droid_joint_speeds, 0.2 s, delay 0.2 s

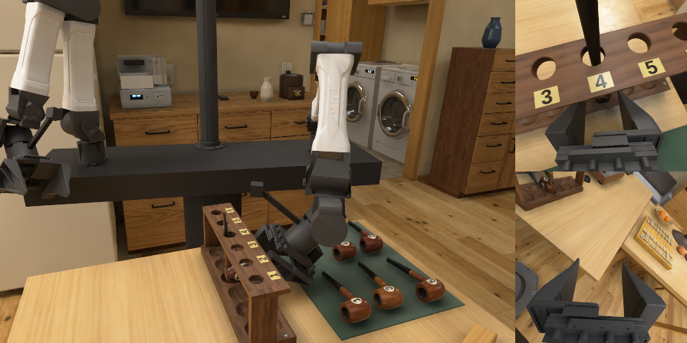R joints -51 -7 167 -1 36 90, 300 -336 154, 76 35 -54, 59 -73 36, 75. L joints 18 51 100 17 50 111, 438 25 36, -6 -66 -75, -100 5 4, 56. Camera 1039 -77 447, -92 19 -35, 19 98 2

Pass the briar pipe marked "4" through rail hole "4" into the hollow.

[0.00, 0.00, 0.00, 0.00, 0.00, 0.00, 0.00, -0.27, -0.40, -0.05, 0.55, -0.06, -0.33, 0.25]
